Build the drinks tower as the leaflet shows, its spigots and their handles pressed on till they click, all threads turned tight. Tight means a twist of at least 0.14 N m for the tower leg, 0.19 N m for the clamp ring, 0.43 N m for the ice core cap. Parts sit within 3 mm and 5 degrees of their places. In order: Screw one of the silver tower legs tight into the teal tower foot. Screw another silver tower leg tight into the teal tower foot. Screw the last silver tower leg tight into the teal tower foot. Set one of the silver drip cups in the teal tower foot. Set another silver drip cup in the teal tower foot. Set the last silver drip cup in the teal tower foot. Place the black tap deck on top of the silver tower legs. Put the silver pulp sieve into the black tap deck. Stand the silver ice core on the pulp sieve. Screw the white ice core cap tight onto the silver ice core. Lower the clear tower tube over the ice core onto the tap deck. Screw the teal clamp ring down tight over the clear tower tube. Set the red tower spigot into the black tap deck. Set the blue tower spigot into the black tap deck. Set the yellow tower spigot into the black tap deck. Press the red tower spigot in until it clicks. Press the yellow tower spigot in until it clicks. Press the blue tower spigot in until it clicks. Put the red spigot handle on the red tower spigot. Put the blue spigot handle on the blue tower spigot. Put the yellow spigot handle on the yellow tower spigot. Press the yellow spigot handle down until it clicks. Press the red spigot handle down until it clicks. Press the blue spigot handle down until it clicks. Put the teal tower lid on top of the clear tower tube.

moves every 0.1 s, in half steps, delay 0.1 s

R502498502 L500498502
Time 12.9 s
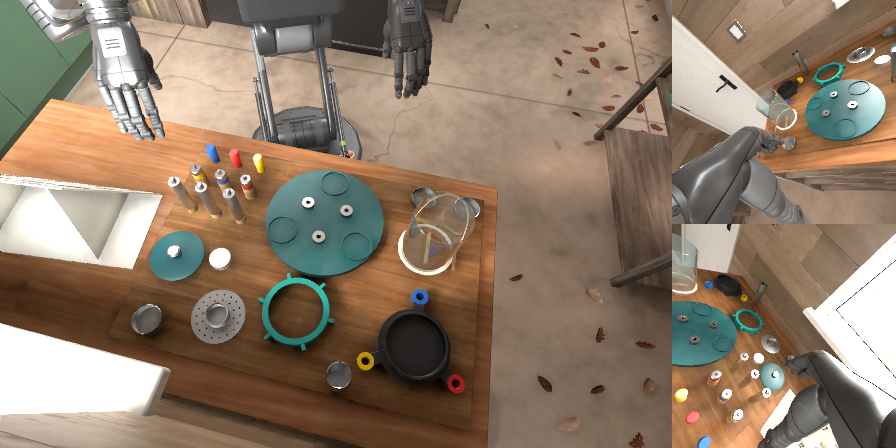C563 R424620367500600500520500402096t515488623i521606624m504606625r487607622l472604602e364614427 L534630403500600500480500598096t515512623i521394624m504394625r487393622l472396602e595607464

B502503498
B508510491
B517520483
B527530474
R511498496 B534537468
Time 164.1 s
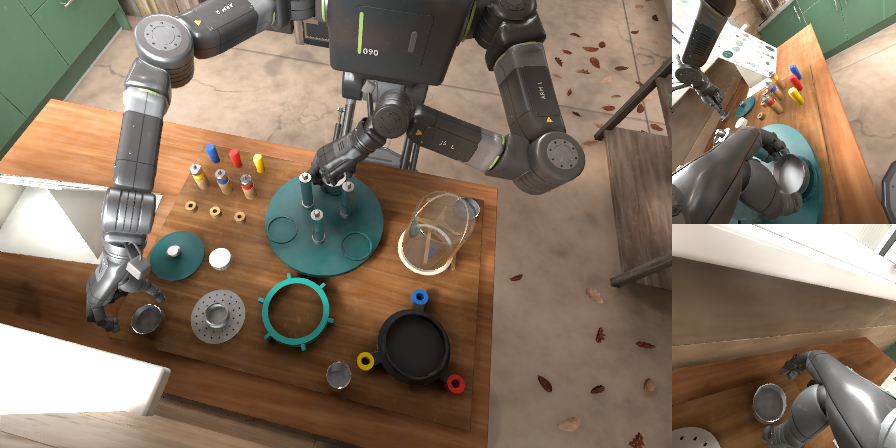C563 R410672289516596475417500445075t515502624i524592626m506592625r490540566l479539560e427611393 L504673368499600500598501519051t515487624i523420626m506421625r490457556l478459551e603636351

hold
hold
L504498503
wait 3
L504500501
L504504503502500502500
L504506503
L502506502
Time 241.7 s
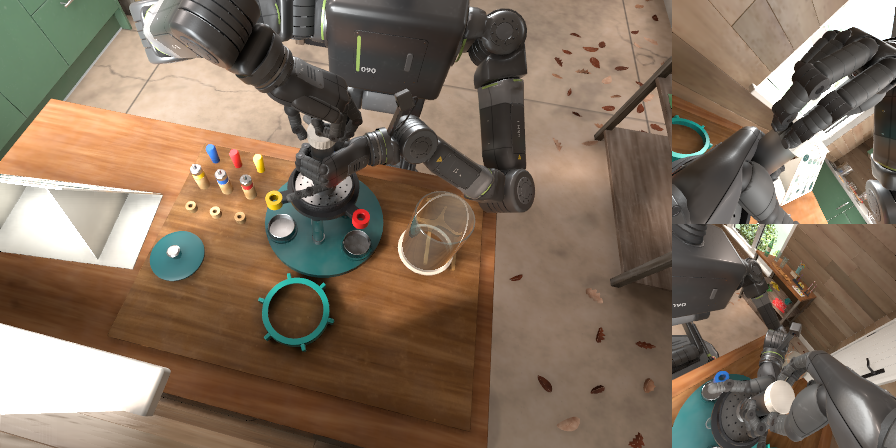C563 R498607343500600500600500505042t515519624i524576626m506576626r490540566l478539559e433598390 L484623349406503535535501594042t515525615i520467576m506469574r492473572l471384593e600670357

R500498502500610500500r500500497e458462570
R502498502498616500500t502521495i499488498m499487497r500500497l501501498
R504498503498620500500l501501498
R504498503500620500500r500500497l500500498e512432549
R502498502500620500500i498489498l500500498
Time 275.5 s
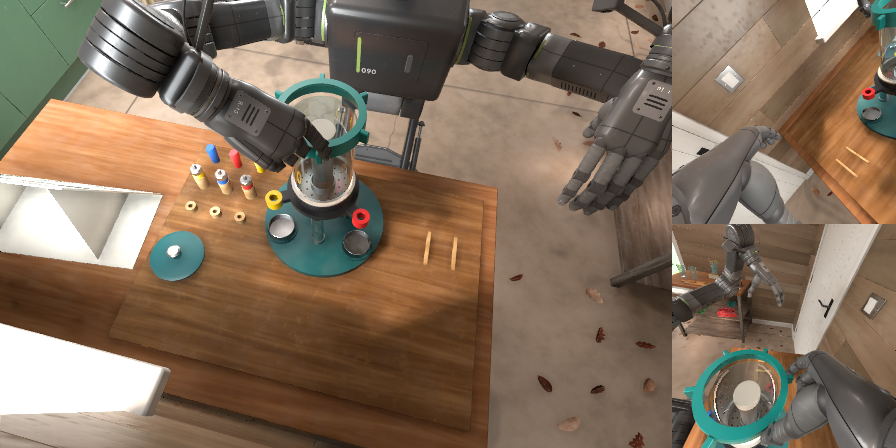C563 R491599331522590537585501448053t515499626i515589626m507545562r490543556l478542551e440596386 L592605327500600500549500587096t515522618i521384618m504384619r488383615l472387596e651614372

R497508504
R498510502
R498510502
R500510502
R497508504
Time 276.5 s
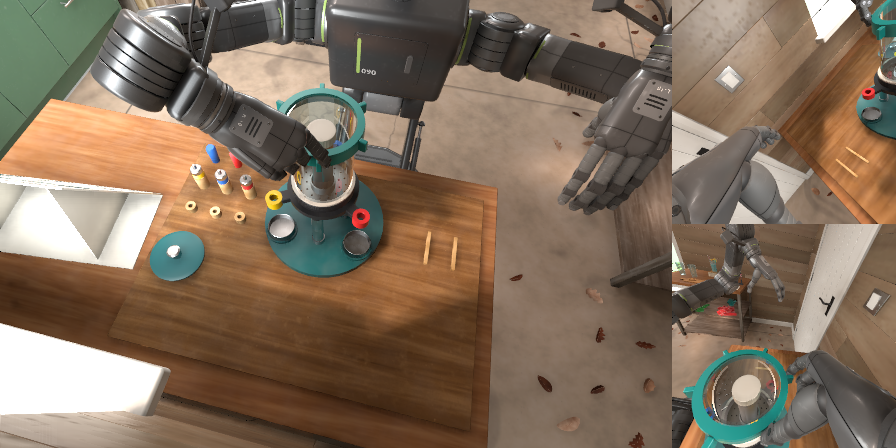C563 R491603331522590537585501448053t515499626i515589626m507545562r490543556l478542551e437599387 L592605327500600500549500587096t515522618i521384618m504384619r488383615l472387596e651614372

R499560504
R498588502e464548510
R498592502
R497594504
R499594504
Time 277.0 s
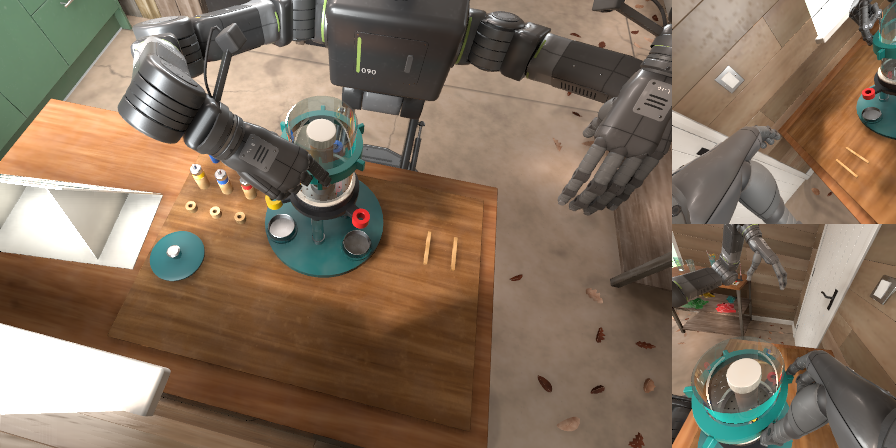C563 R491618331522590537586501448053t515499626i515589626m507545562r490543556l478542551e431607388 L592605327500600500549500587096t515522618i521384618m504384619r488383615l472387596e651613372

R500576502
R500556502e487526508
R500528502
R499510504
hold
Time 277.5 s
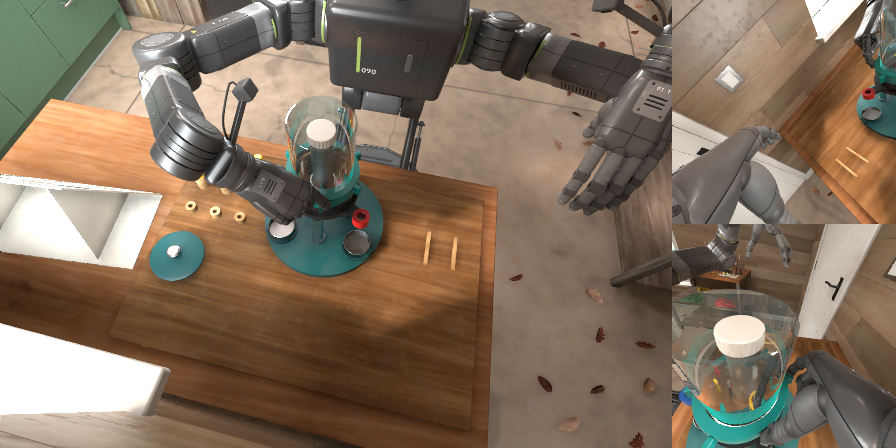C563 R491635331522590537585501448053t515499626i515589626m507545562r490543556l478542551e427615390 L592605327500600500549500587096t515522618i521384618m504384619r488383615l472387596e651613372

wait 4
R500496502
hold
hold
hold
R500500502
R500504502
R500508502
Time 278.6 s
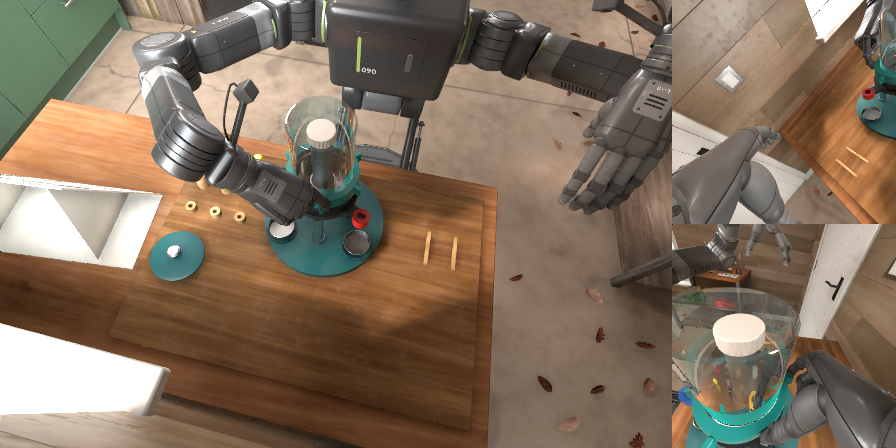C563 R491635331522590537585501448053t515499626i515589626m507545562r490543556l478542551e427616390 L592605327500600500549500587096t515522618i521384618m504384619r488383615l472387596e651613372

R499510504
R497508504
R497508504
R500508502
R500510502
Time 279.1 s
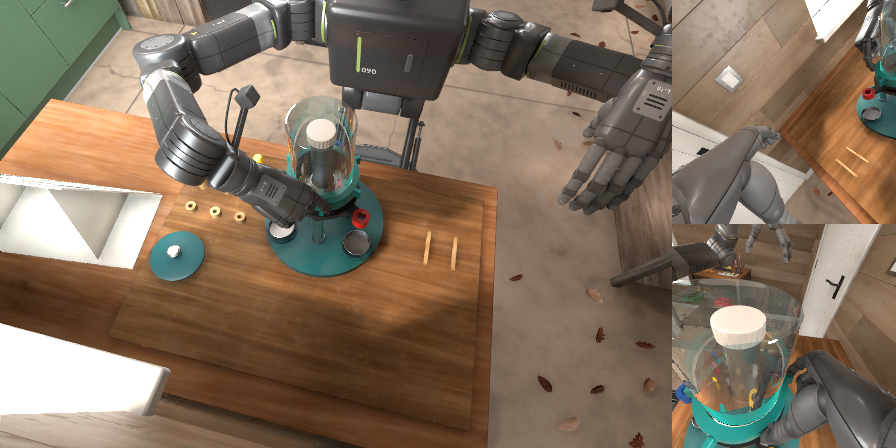C563 R491637331522590537585501448053t515499626i515589626m507545562r490543556l478542551e426617390 L592605327500600500549500587096t515522618i521384618m504384619r488383615l472387596e651613372

R500508502
hold
hold
R490502511500520500500
R481502517500538500500
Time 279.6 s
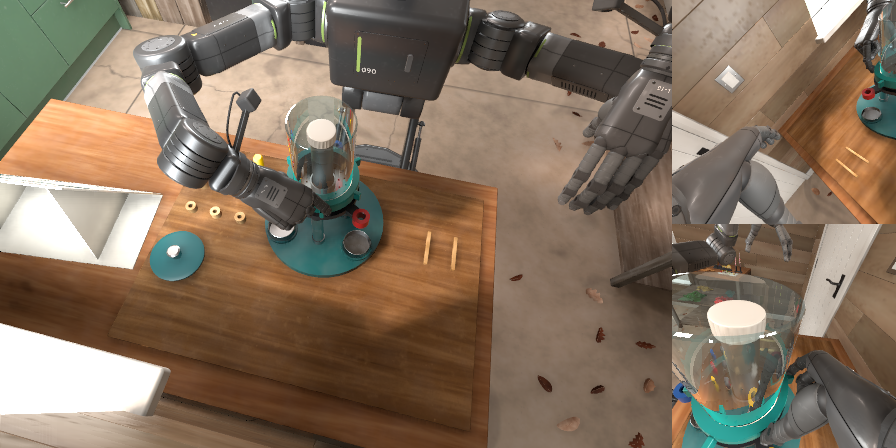C563 R491639331522590537585501448052t515499626i515588626m507545562r490543556l478542551e426618390 L592605327500600500549500587096t515522618i521384618m504384619r488383615l472387596e651613372

R474504524500552500500
R475504526500554498500e446494572
R477504527500554498500
R481504527500550498500
R489504518500532500500
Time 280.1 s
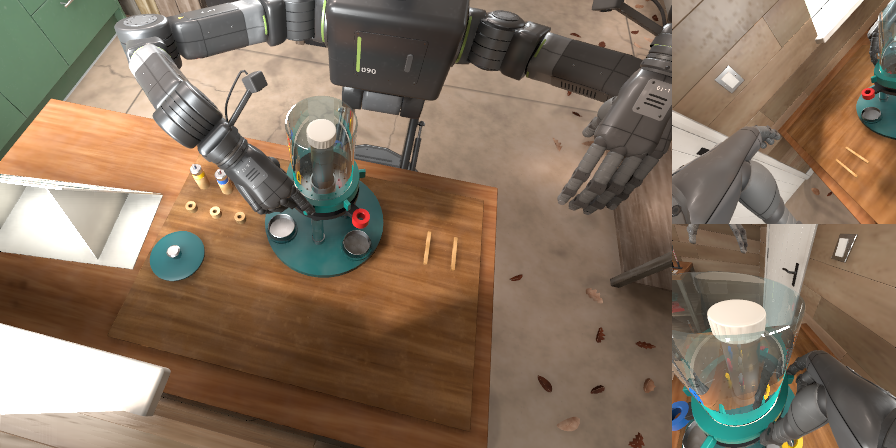C563 R486639335535590525557501418052t516499626i515588626m507545562r490543556l478542551e415616404 L592605327500600500549500587096t515522618i521384618m504384619r488383615l472387596e651613372

R496502512500514500500
hold
Rt499526501i503471497
hold
R494502509t499513501i501485500
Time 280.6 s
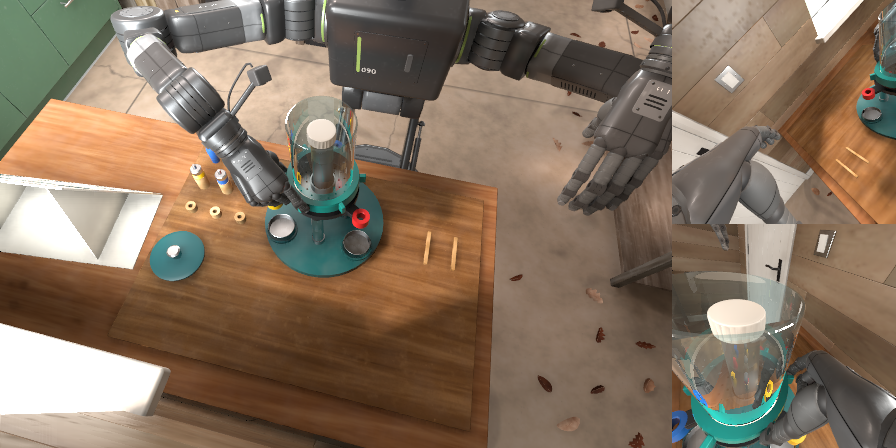C563 R485639336537590521548501412052t516499626i515588626m507545562r490543556l478542551e412616409 L592605327500600500549500587096t515522618i521384618m504384619r488383615l472387596e651613372

R485500518498500500500t500499500i499500500
R478500525498502502500i500501500
R476498524t498497500
R472498524497502504500t498498500i501498501
R471500528497500506500t499498500i500499501
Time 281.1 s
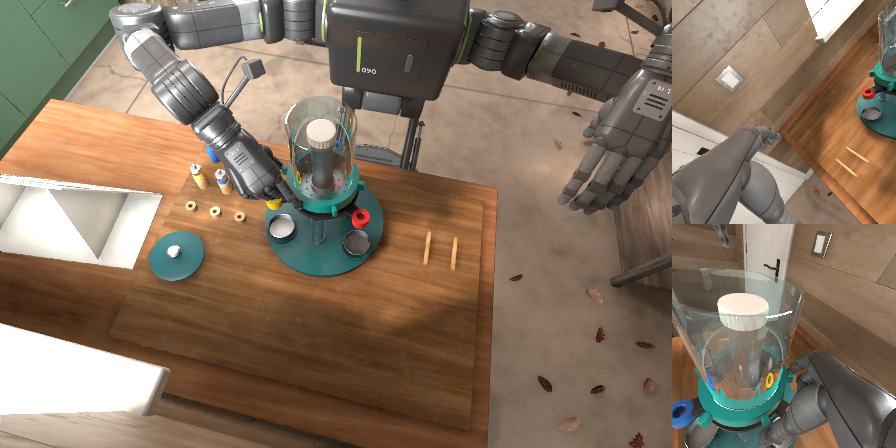C563 R482639339537591520547500412057t517497626i514593625m507545562r490543556l478542551e409616413 L592605327500600500549500587096t515522618i521384618m504384619r488383615l472387596e651613372

R466498537494498509500t499495499i501508500m500499504r500499504l501498502
R462498546494492511500t499494499i501510499m500499506l501498503
R463496553494486511500t499496499i501509498m500501507r500498507l500498505
R469498556494478511500i501504498m500500506l500499504
R482498560494480509500t499500500m500500505r500501503e487500544
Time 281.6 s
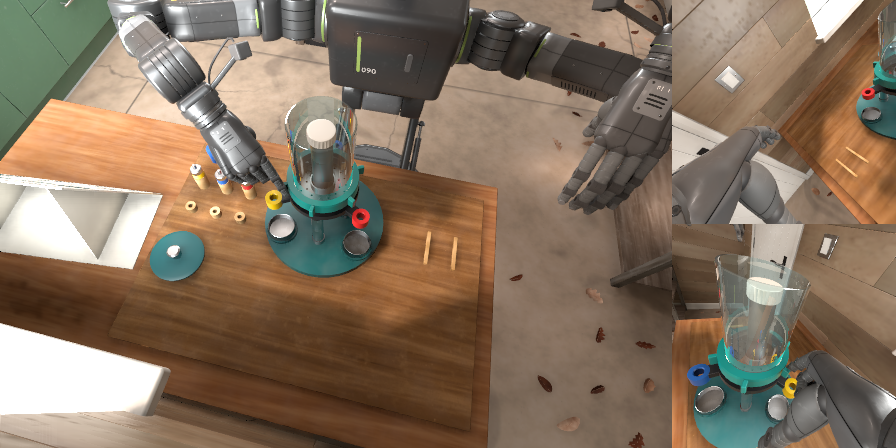C563 R474639348530594517550500414068t516492624i515604624m507544568r490541561l479540554e405618422 L592605327500600500549500587096t515522618i521384618m504384619r488383615l472387596e651613372

R495500566497490506500m500499504r500500502l501500502
R511498569500502502500i500502499r500500502
R521498568l500500502
R530498562
R540500555r500499501l500500501
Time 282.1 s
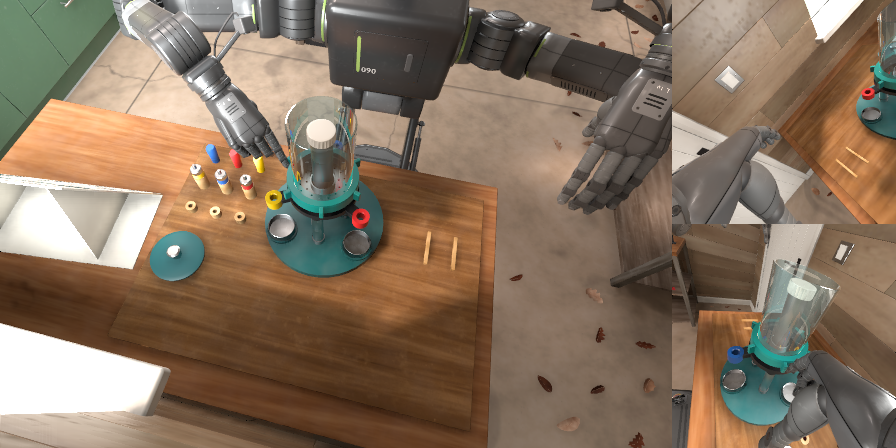C563 R473639364525596516556500417066t515491624i516601625m507543574r490541565l478539559e402618433 L592605327500600500549500587096t515522618i521384618m504384619r488383615l472387596e651613372

R549500547
R557498538i500504499
R562498528500500502500
R564498519e510476463
R569498509494502509500e516464450
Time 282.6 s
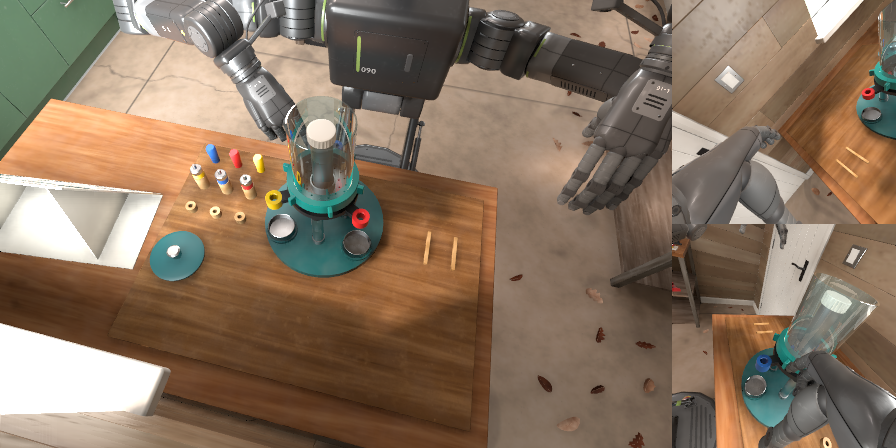C563 R486639374524596516556500417067t515491624i515604624m507543574r490540566l478539559e402617434 L592605327500600500549500587096t515522618i521384618m504384619r488383615l472387596e651613372

R573496502486506522500
R578496495477516539500i500501500
R581498487473526552500
R581498479470532560500i499500500
R574498468470528562500
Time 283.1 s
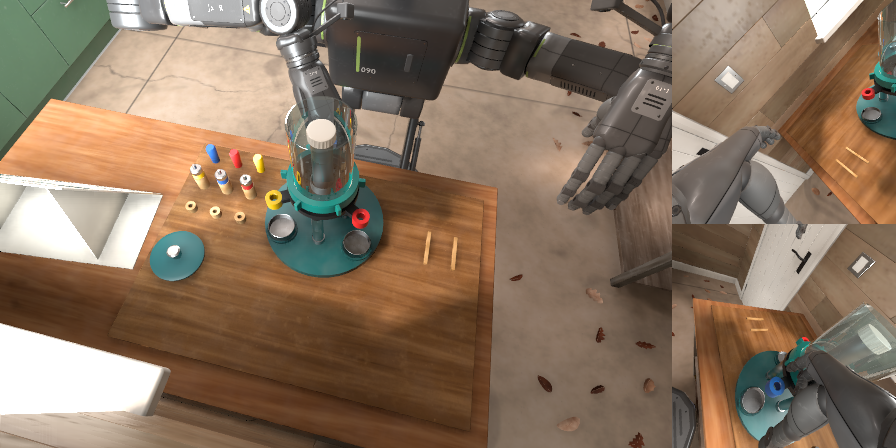C563 R501639373503600503548502412067t515491624i515604624m507543574r490540566l478539559e412602415 L591605327500600500549500587096t515522618i521384618m504384619r488383615l472387596e651613372

R559498461473518556500i499500500e655392410
R537500459480504545500i500501500e617432444
R517494472489496529500i501500500
R503482494497498508500
R495472519504502488500
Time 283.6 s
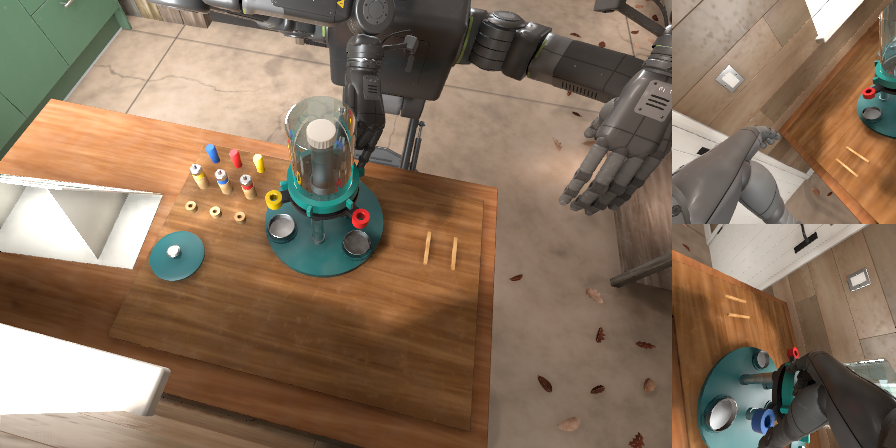C563 R512639363461591485537501407066t515491624i515601625m507543574r490540566l478539559e443580396 L592605327500600500549500587096t515522618i521384618m504384619r488383615l472387596e651613372

R485466540509504469500
R470472550517498456500i500502499e399558546
R444482547526482443500e354630559
R421496538531470436500e342678584
R404500529531468436500
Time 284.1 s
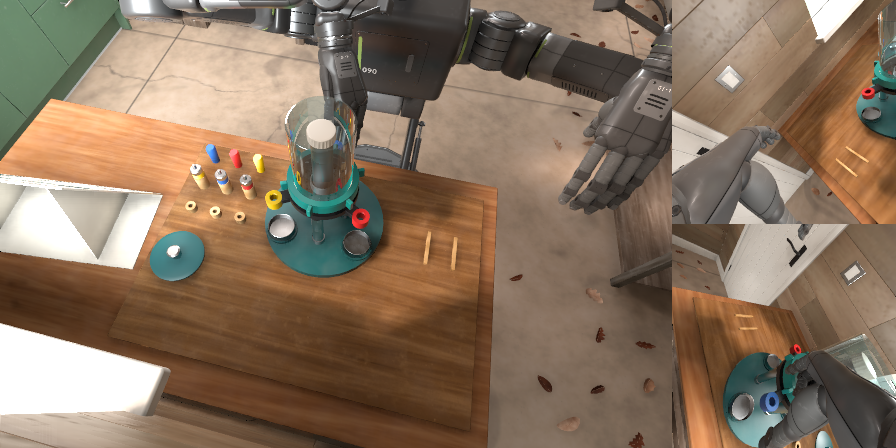C563 R506633373491600497542501409064t515492624i515598626m507543574r490540566l478539559e425590404 L592605327500600500549500587096t515522618i521384618m504384619r488383615l472387596e651613372

R391502521527474446500
R385498507521484459500
R385498483514492478500
R397498459
R414500431502498500500
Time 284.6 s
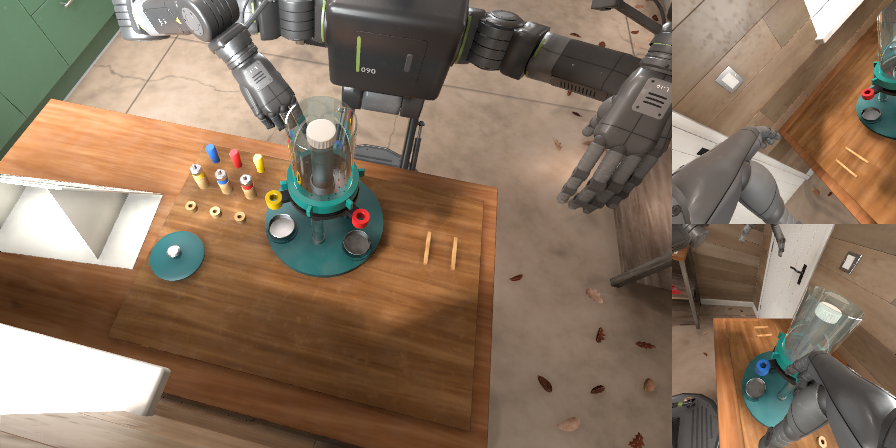C563 R481633374525596516556500417064t515492624i515598626m507543574r490540566l478539559e402620432 L592605327500600500549500587096t515522618i521384618m504384619r488383615l472387596e651614372

R431500412500496500500e507500467
R455500393500488500500
R480498385498478502500
R510500380500466502500
R532498382498452502500
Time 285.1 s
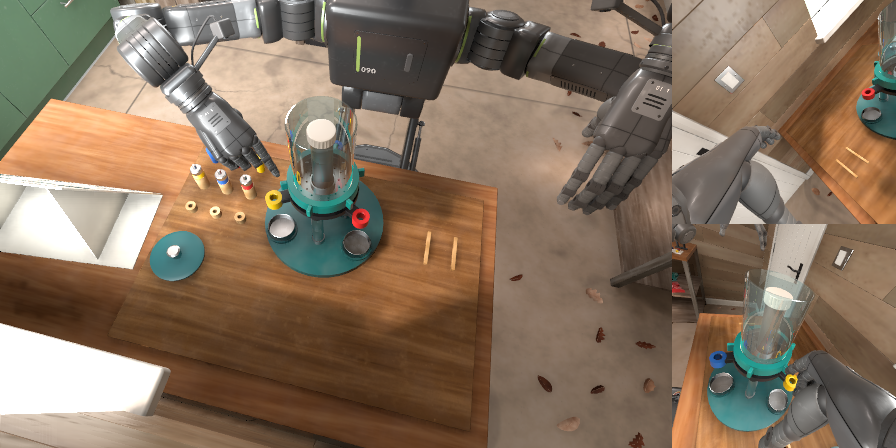C563 R469633350523595519564500423064t515492624i515598626m507543574r490540566l478539559e405621422 L592605327500600500549500587096t515522618i521384618m504384619r488383615l472387596e651613372

R557498390500434502500
R570496408498424502500e613474354
R573496439498430500500e609470382
R558496469498448500500e583478425
R532498491498470500500e547490461
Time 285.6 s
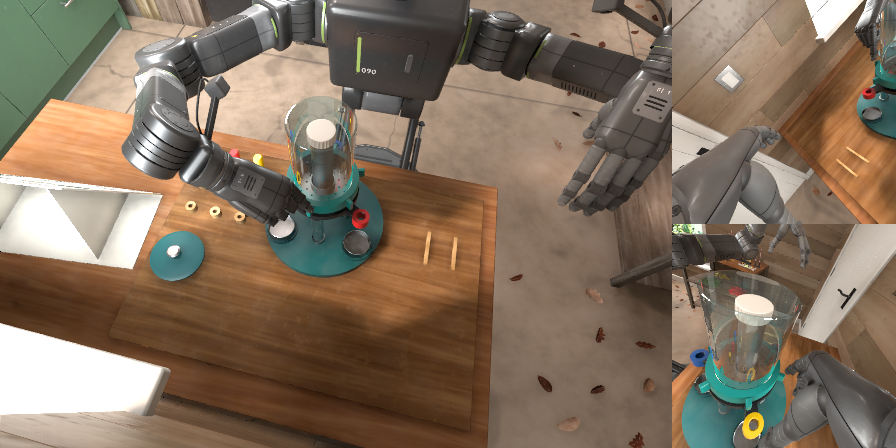C563 R482634328510595529594500466064t515492624i515598626m507543574r490540566l478539559e428617389 L592605326500600500549500587096t515522618i521384618m504384619r488383615l472387596e651613372

Re518496487
R497498504
hold
hold
R500506502500498500500
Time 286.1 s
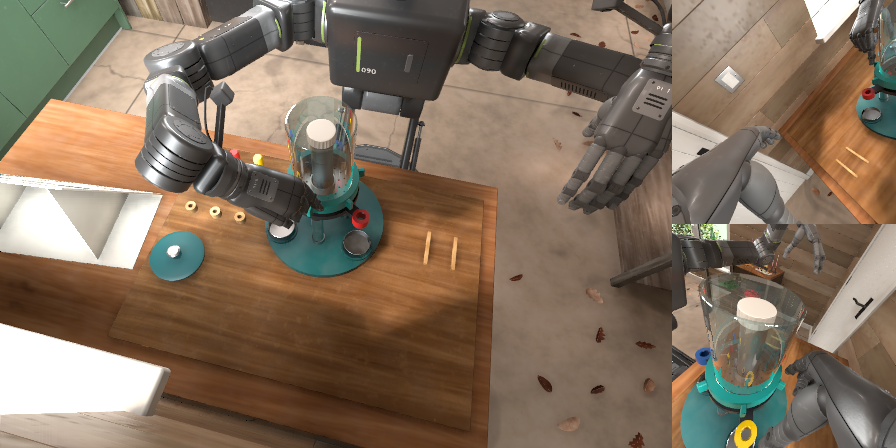C563 R485633328508595529597500474064t515492624i515598626m507543574r490540566l478539559e433616384 L592605327500600500549500587096t515522618i521384618m504384619r488383615l472387596e651613372

R502520502500496500500
R501528504
R499528504
R491518507498506500500
R486510512500512500500
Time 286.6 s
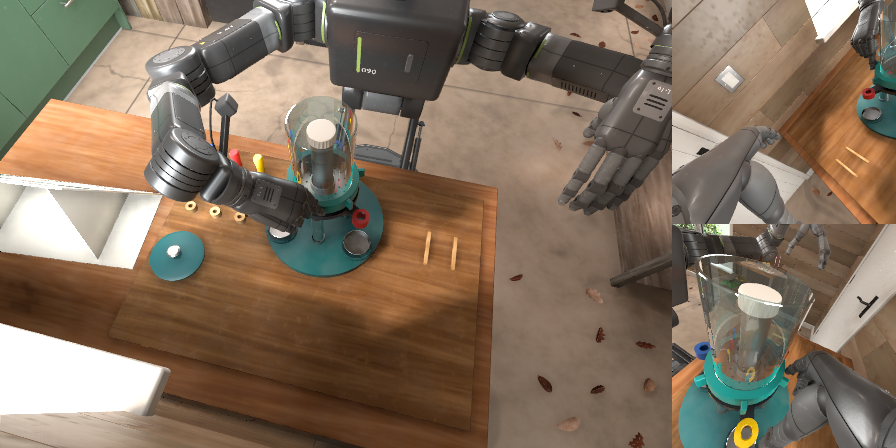C563 R485639328507595529597500476064t515492624i515598626m507543574r490540566l478539559e433619384 L592605327500600500549500587096t515522618i521384618m504384619r488383615l472387596e651613372

R477500518500522500500
R468498523500530500500
R458498534500540500500
R452498547500550500500i500505499
R453498561500556500500i499506498e422504605
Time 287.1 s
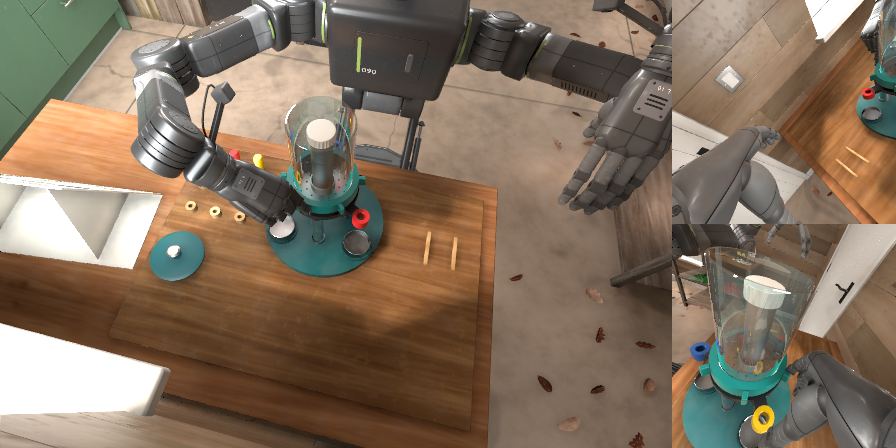C563 R479640332513596526589500454065t515492624i515599626m507543574r490540566l478539559e423621393 L592605327500600500549500587096t515522618i521384618m504384619r488383615l472387596e651613372

R460500570498554500500e429500612
R470500574500546500500
R477498575500536500500
R487498577500528500500i500499501
R498498577500522498500i500498501
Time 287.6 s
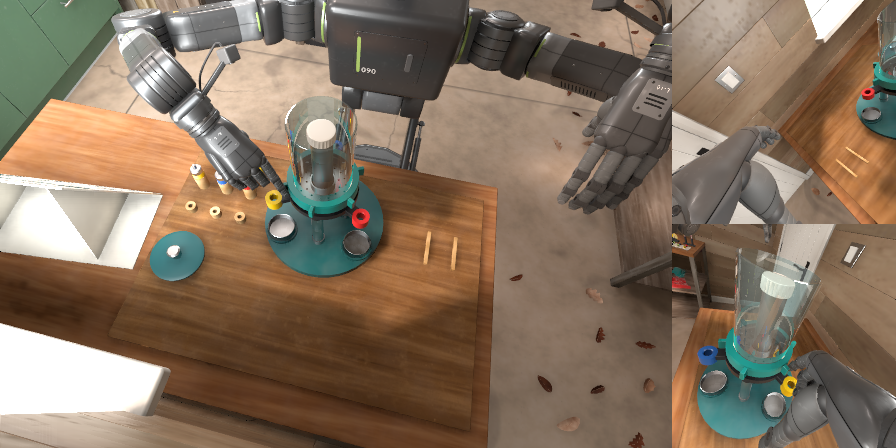C563 R471640349522596518564500423068t515492624i515605624m507543574r490540566l478539559e407622417 L592605327500600500549500587096t515522618i521384618m504384619r488383615l472387596e651613372

R508500576502516498500
R519498572502510500500i500497501
R529498568i501497501
R539498561
R546500552
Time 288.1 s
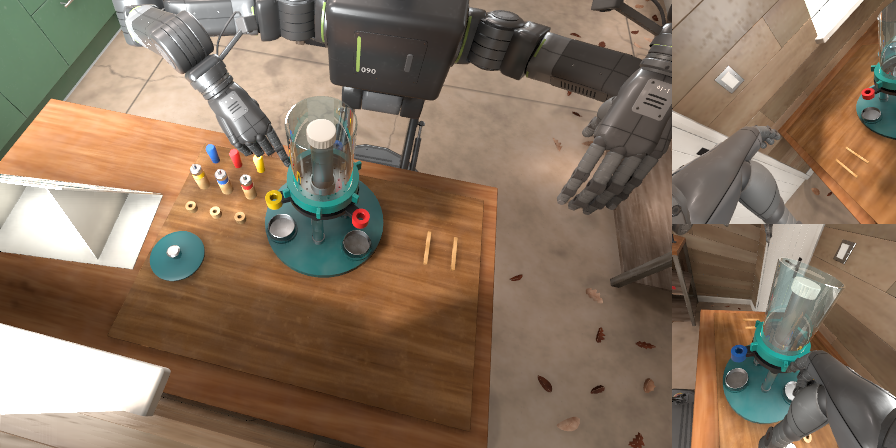C563 R474640366524596516556500417066t515492624i515602625m507543574r490540566l478539559e402623433 L592605327500600500549500587096t515522618i521384618m504384619r488383615l472387596e651613372

R554498543
R562498532500500500500e505484483
R567498521498500502500
R573498512492502509500
R576498504487506520500
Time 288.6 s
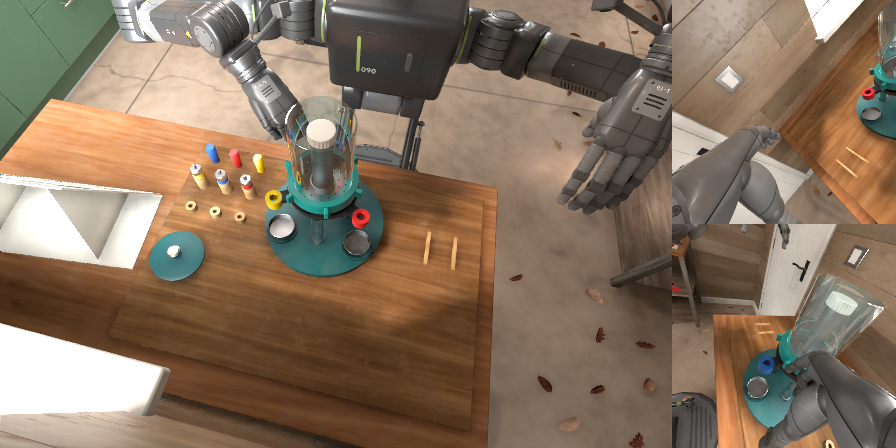C563 R488640374523596516556500417066t515492624i515601625m507543574r490540566l478539559e402620431 L592605327500600500549500587096t515522618i521384618m504384619r488383615l472387596e651613372

R582498495480516537500
R585498488473526552500i500501500e585388364
R583498477470530562500e629356359
R575498466469528564500e661356374
R559498459473518556500
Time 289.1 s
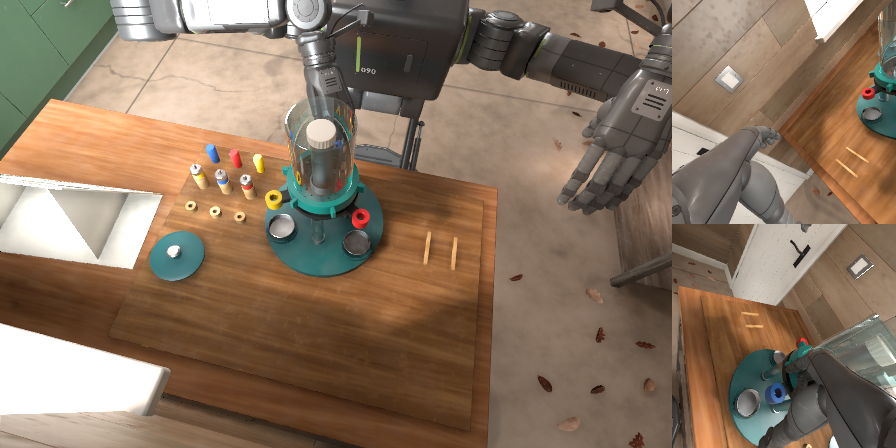C563 R506640371487599495541501409066t515492624i515601625m507543574r490540566l478539559e419600405 L592605327500600500549500587096t515522618i521384618m504384619r488383615l472387596e651614372

R537500461480504545500i500502499
R514494476490496527500
R501480496497498508500
R492468521505502485500
R487464542511504469500
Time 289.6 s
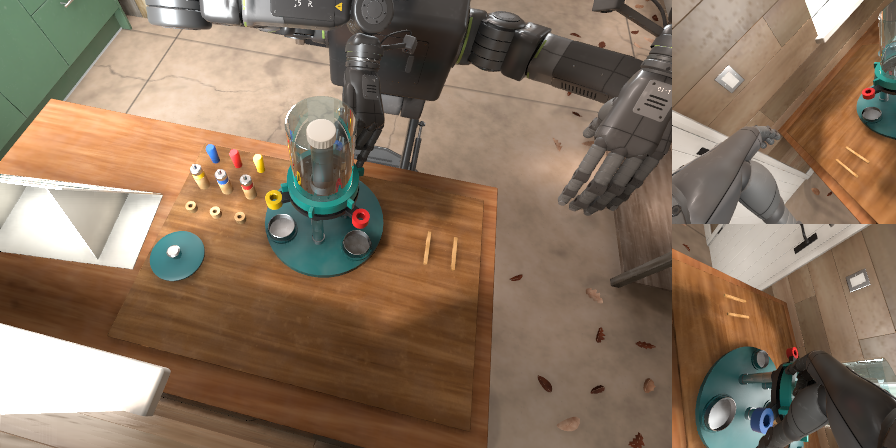C563 R511638364462591485537500407064t515492624i515598626m507543574r490540566l478539559e442585392 L592605327500600500549500587096t515522618i521384618m504384619r488383615l472387596e651613372

R467474551520496453500i500504499e399564550
R439486549526480439500e354636573
R413496538531468432500e342674612
R396502528531468436500e368656647
R396500517529474446500
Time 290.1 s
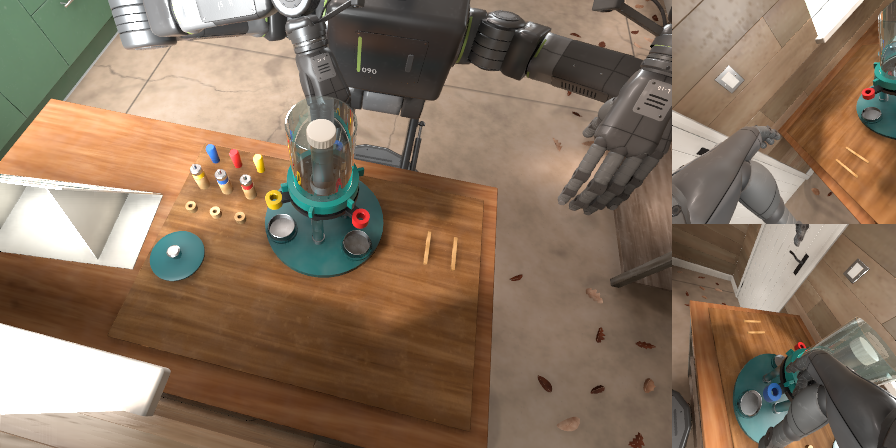C563 R501634374505600503548501412066t515492624i515602625m507543574r490540566l478539559e416605407 L592605327500600500549500587096t515522618i521384618m504384619r488383615l472387596e651613372

R402498506518486464500
R410498491509494483500
R417498474503500494500
R427500462
R445500452
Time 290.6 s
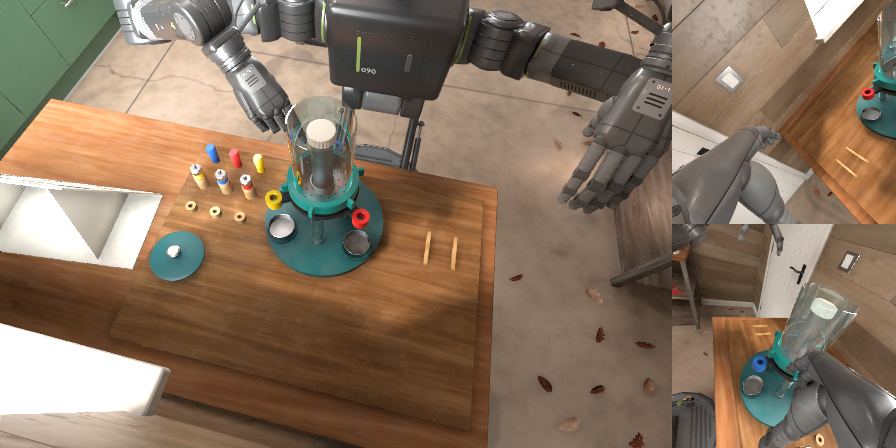C563 R479634373525595516556499417066t515492624i515602625m507543574r490540566l478539559e402623432 L592605327500600500549500587096t515522618i521384618m504384619r488383615l472387596e651614372

R467500454
R487498469
hold
hold
R499498504
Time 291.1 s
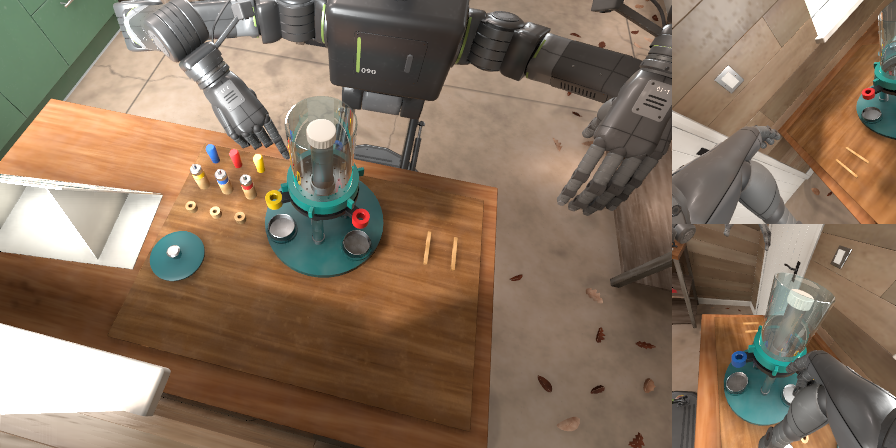C563 R473634365525595516556500417066t515492624i515602625m507543574r490540566l478539559e402624430 L592605327500600500549500587096t515522618i521384618m504384619r488383615l472387596e651614372

hold
R498506498
R500518490
R502526490
R503526496
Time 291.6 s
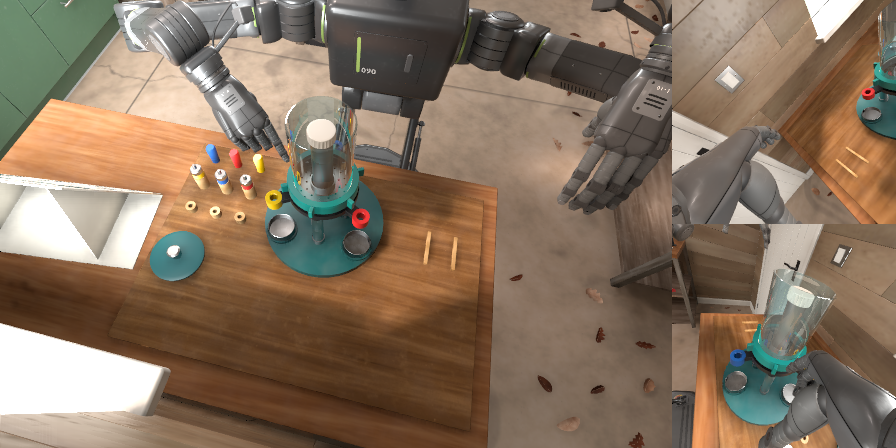C563 R473636364525596516556500417066t515492624i515602625m507543574r490540566l478539559e402625430 L592605327500600500549500587096t515522618i521384618m504384619r488383615l472387596e651614372

R505516507
R508508515
R515502523500500500500
R523500530
R527498531e498492510
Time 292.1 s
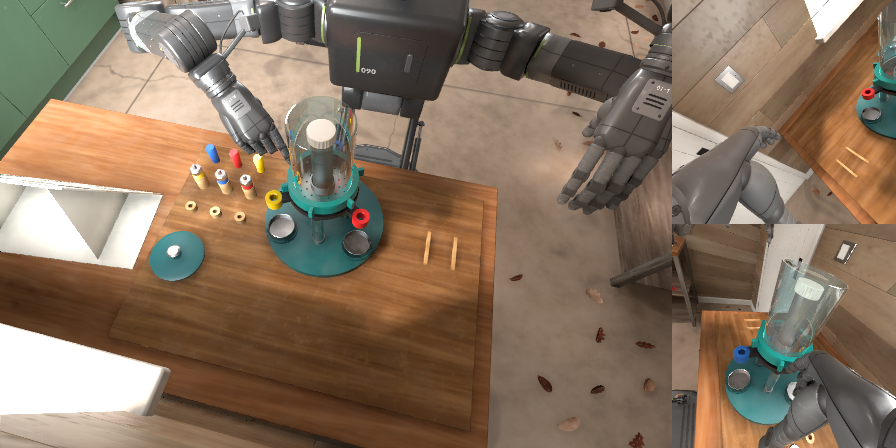C563 R475640366525596516556500417066t515492624i515602625m507543574r490540566l478539559e402626431 L592605327500600500549500587096t515522618i521384618m504384619r488383615l472387596e651614372

R530498529
R532498526
R535498524
R534498518i500499500
R528498513
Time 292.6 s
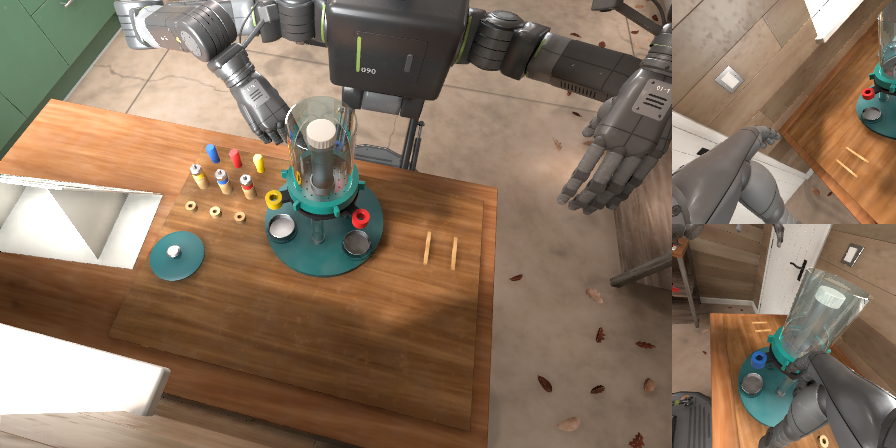C563 R482640372525596516556500417066t515492624i515603625m507543574r490540566l478539559e402625432 L592605327500600500549500587096t515522618i521384618m504384619r488383615l472387596e651614372

R523498508
R517498505
R512498504
hold
hold
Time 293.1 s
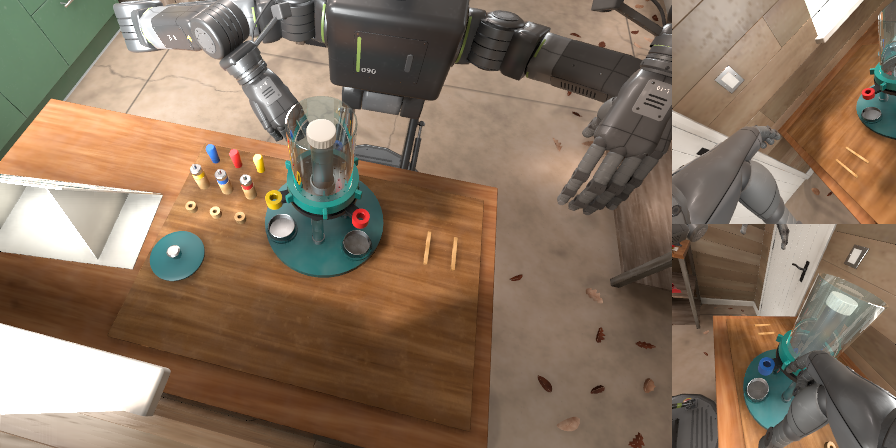C563 R487640373525595516556500417066t515492624i515601625m507543574r490540566l478539559e402624429 L592605327500600500549500587096t515522618i521384618m504384619r488383615l472387596e651614372

Ri501501500
hold
hold
hold
R502498502
R508498503
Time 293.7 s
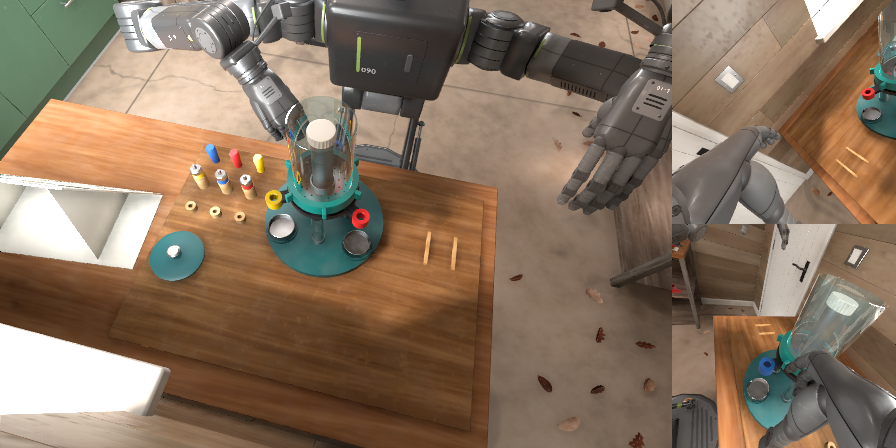C563 R487640374525595516556500417066t515492624i515602625m507543574r490540566l478539559e403624429 L592605327500600500549500587096t515522618i521384618m504384619r488383615l472387596e651614372

R512498504i500499500
R513498504
R513498504500500502500i500498500
R514498502497500504500i501498500
R514498502i501497501
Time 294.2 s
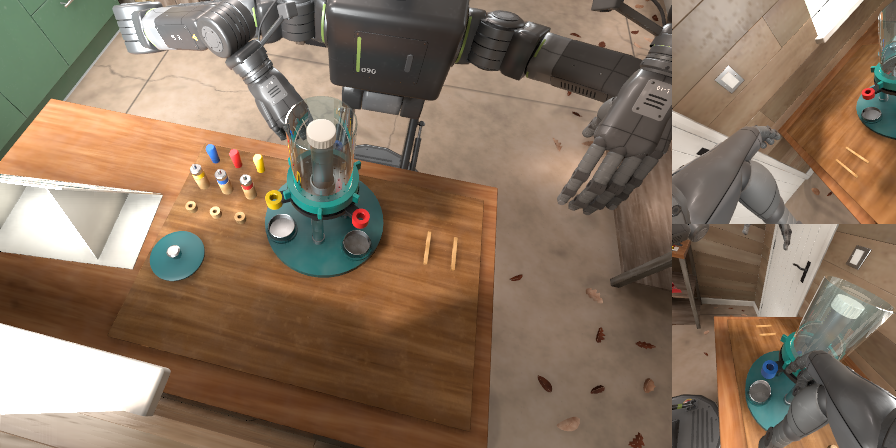C563 R489640374524596516556500417065t515492624i515600625m507543574r490540566l478539559e403624427 L592605327500600500549500587096t515522618i521384618m504384619r488383615l472387596e651614372

R514498502498500502500i501497501
R514498502498500502500i500496501
R514498502497500504500
R514498502497502506500i500497501
R514498500497502506500i501498501
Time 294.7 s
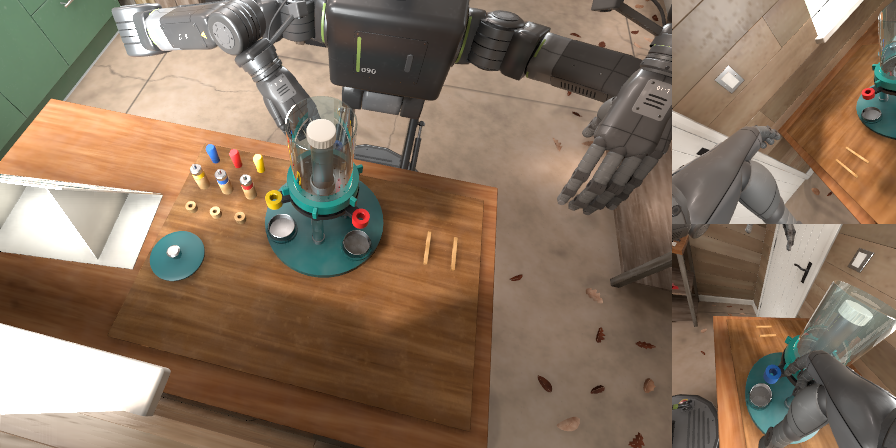C563 R492640374522597514556500417062t515492624i515595626m507543574r490540566l478539559e404623424 L592605327500600500549500587096t515522618i521384618m504384619r488383615l472387596e651614372

R514498500497502506500i501498501
R514498500495502507500
R514498502495502507500
R514498500495502507500i500501499
R514498500495504507500i500503499
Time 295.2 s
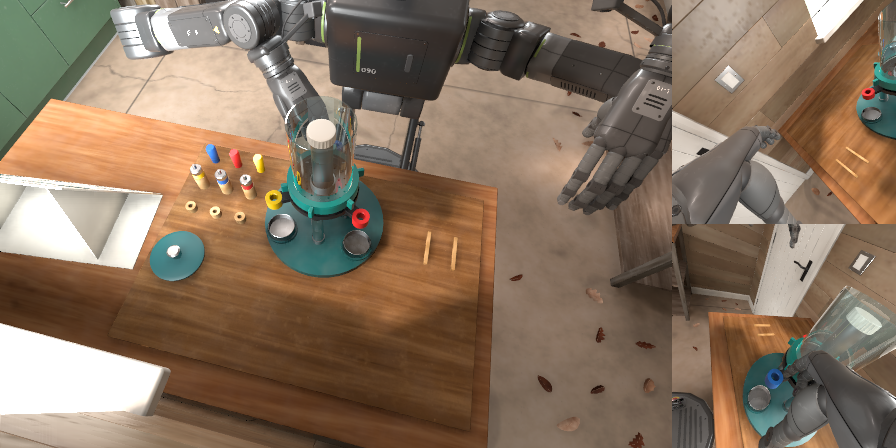C563 R495640374517598511554500416061t515492624i516591627m507543574r490540566l478539559e406620419 L592605327500600500549500587096t515522618i521384618m504384619r488383615l472387596e651614372

R514498498494504509500i500505499
R514498498494504511500i500506499
R514498498494504511500
R514498498494506509500i499506499e513474480
R495498503503498496500e494506509
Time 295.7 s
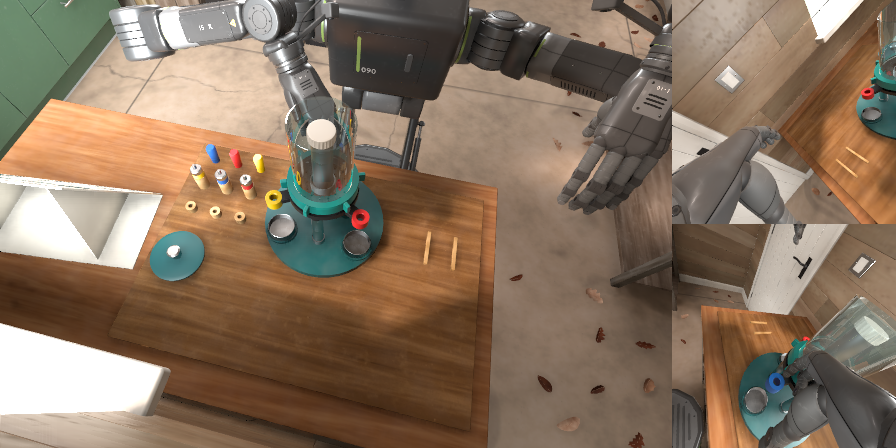C563 R499640373509599505551500414061t515492624i516591627m507543574r490540566l478539559e409617413 L592605327500600500549500587096t515522618i521384618m504384619r488383615l472387596e651614372

R489498502
R489498502503498494500i499505499
Ri499503499
hold
Ri500502499
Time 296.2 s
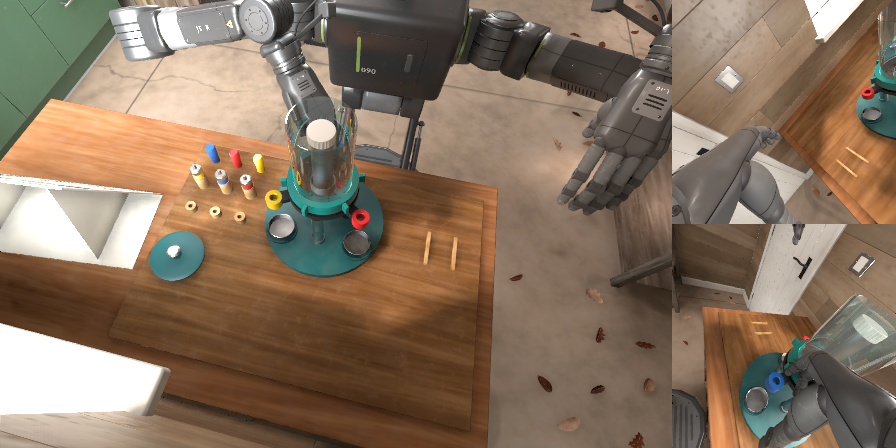C563 R498640373511599507552500414063t515492624i515596626m507543574r490540566l478539559e409617414 L592605327500600500549500587096t515522618i521384618m504384619r488383615l472387596e651614372

R498498502
R496498501498500502500i501502500
R498498502495502503500i501501500
R504498503495504507500i501499500
R510498502494506509500i500502500
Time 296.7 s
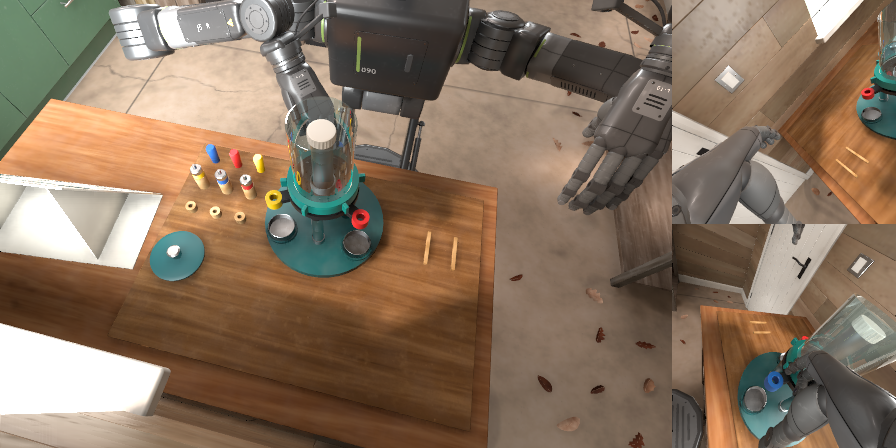C563 R498640373510599505551499414064t515492624i515597626m507543574r490540566l478539559e408617414 L592605327500600500549500587096t515522618i521384618m504384619r488383615l472387596e651614372

R514498500494506511500i500505499
R514498498494504509500i500507499
R514498498494504509500i500507498
R500498502500500500500i500508497
Ri500509497
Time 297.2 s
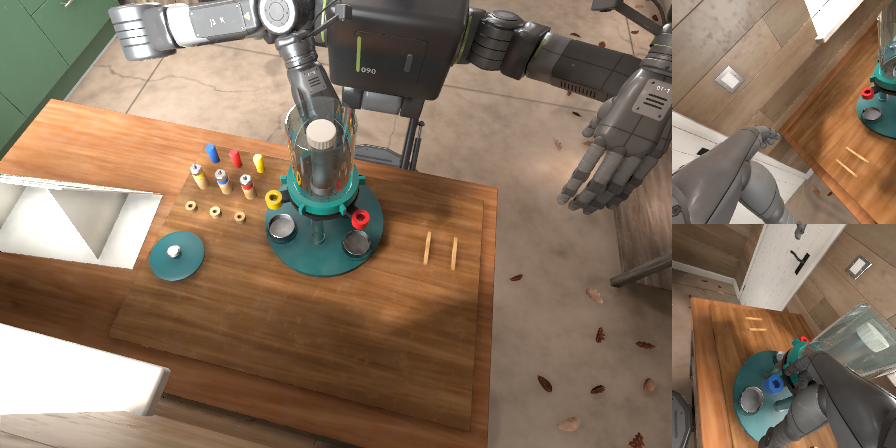C563 R500640373502600501547500412064t515492624i515597626m507543574r490540566l478539559e412613409 L592605327500600500549500587096t515522618i521384618m504384619r488383615l472387596e651614372

Ri501509497
Ri501508498
hold
hold
R510496500495504507500i501506498
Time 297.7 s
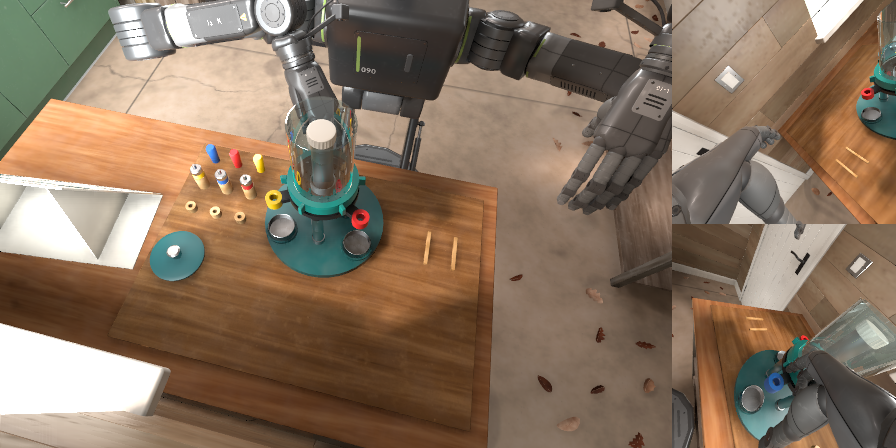C563 R499640373504600502548500412066t515492624i515602625m507543574r490540566l478539559e411614410 L592605327500600500549500587096t515522618i521384618m504384619r488383615l472387596e651614372

R516496501492508513500i501505498
R516496501494506513500
R510498502497502506500
R504498501i501505499
Ri501503499
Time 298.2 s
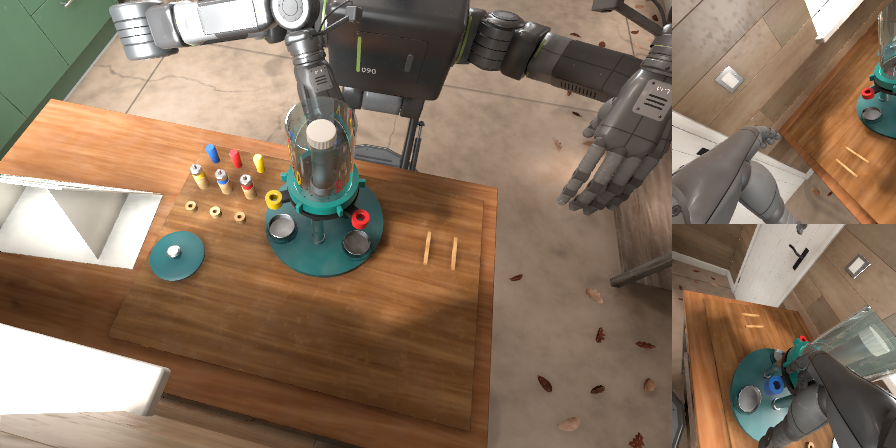C563 R501640373497600498544500410066t515492624i515601625m507543574r490540566l478539559e415610406 L592605327500600500549500587096t515522618i521384618m504384619r488383615l472387596e651614372

Ri501502499
R497498504500498498500i501501500
R491498507503496492500i501500500
R485496508506494489500i501499500
R481490507506494487500i500499500
